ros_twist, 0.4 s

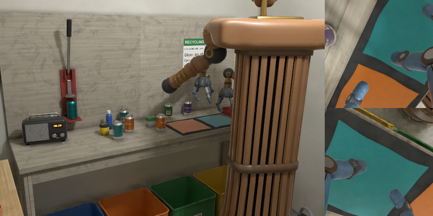R 577 -23 106, 0 0 -100, -8 100 0, 60, tips 0 -39 179, 146 0 157, 0 40 179, -146 0 157. L 700 127 174, 9 -10 -99, 9 -99 11, 60, tips 0 40 179, 146 0 157, 0 -39 179, -146 0 157. Base. Camera -1646 784 739, 96 -14 -26, -14 -99 1

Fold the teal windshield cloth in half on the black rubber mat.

right_twist: {linear: {x: 0.000, y: -0.002, z: 0.000}, angular: {x: 0.00, y: 0.00, z: 0.00}}
right_gripper: {position: 0.059}
right_thumb: {thumb_x: 0.000, thumb_y: 0.000, thumb_z: 0.000}
right_index: {index_x: 0.000, index_y: 0.000, index_z: 0.000}
right_middle: {middle_x: 0.000, middle_y: 0.000, middle_z: 0.000}
right_ring: {ring_x: 0.000, ring_y: 0.000, ring_z: 0.000}
left_twist: {linear: {x: 0.074, y: -0.127, z: -0.123}, angular: {x: 0.20, y: 0.19, z: -0.03}}
left_gripper: {position: 0.060}
left_thumb: {thumb_x: 0.000, thumb_y: 0.000, thumb_z: 0.000}
left_index: {index_x: 0.000, index_y: 0.000, index_z: 0.000}
left_middle: {middle_x: 0.000, middle_y: 0.000, middle_z: 0.000}
left_ring: {ring_x: 0.000, ring_y: 0.000, ring_z: 0.000}
cmd_vel: {linear: {x: 0.000, y: 0.000}, angular: {z: 0.000}}
